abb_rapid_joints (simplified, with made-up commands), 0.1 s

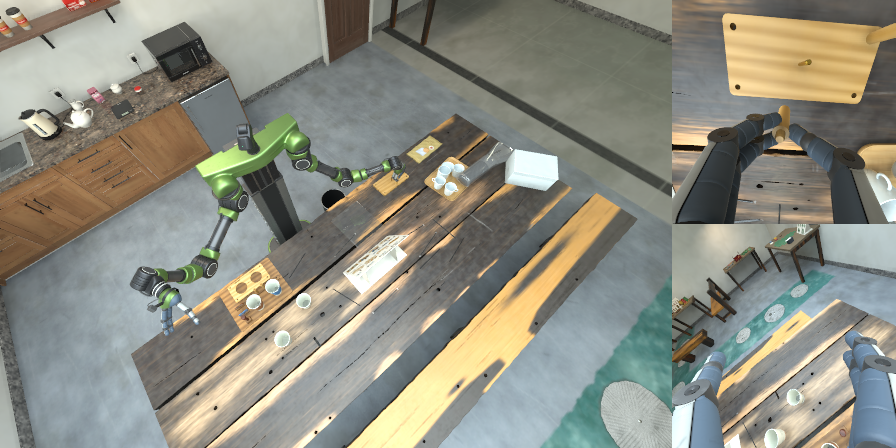R joints 58 72 87 78 -95 107, 579 -653 751, 84 -20 -51, -42 -83 -37, 126, tips 0 -75 146, 12 74 147, -12 74 147. L joints 65 35 67 -17 -66 -153, 334 824 142, 0 0 -100, 0 100 0, 5, tips 0 12 144, 12 -11 147, -12 -10 146. Torso joints 655. Base. Camera 1102 -222 1850, -40 24 -89, 62 79 -6
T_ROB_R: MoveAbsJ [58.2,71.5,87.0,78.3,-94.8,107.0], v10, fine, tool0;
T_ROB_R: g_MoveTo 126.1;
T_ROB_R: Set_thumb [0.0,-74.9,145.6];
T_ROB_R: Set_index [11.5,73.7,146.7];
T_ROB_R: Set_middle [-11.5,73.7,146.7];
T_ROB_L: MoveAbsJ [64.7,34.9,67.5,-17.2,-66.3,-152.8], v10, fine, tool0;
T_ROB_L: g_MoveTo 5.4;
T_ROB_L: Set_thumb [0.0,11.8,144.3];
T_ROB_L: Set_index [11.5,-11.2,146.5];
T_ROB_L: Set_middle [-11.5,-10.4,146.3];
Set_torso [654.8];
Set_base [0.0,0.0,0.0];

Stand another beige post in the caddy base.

T_ROB_R: MoveAbsJ [58.2,71.5,86.9,78.3,-94.8,106.8], v300, fine, tool0;
T_ROB_R: Set_thumb [0.0,-74.8,145.6];
T_ROB_R: Set_index [11.5,73.6,146.8];
T_ROB_R: Set_middle [-11.5,73.6,146.8];
T_ROB_L: MoveAbsJ [64.6,34.8,67.7,-17.3,-66.3,-152.8], v300, fine, tool0;
T_ROB_L: g_MoveTo 0.0;
T_ROB_L: Set_thumb [0.0,-8.3,134.3];
T_ROB_L: Set_index [11.5,10.8,135.6];
T_ROB_L: Set_middle [-11.5,7.6,138.0];
Set_base [-2.1,44.2,0.0];
